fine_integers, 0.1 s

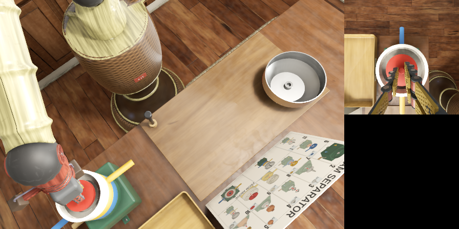R 570 -352 289, 2 -25 -97, -99 -14 1, 14. Camera 764 -96 939, -34 10 -94, 54 83 -11
56951,-35207,28870,22292,-19360,2741,1391

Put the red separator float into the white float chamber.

56937,-35178,27236,22302,-19360,2787,766
